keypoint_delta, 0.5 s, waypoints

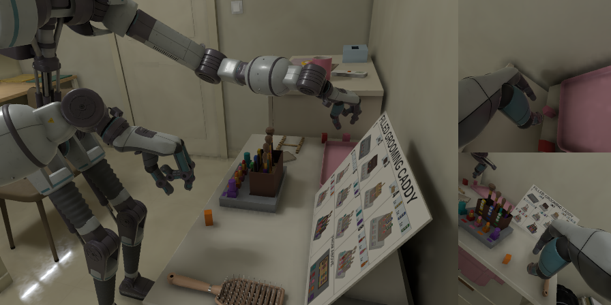R -147 374 618, 22 97 -4, 97 -22 -14, 13, tips 22 34 154, 23 82 154, 9 54 93. L 407 441 1105, 17 94 29, -95 23 -21, 20, tips 21 -30 153, 23 -86 155, 9 -54 93. Base. Camera 528, -3 44 90, 100 7 0

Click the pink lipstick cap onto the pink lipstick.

R500500500495502501504500500t500499500i499501500m500500500 L509504499505498504496499503t500500500i500500500m500500500 B500500500
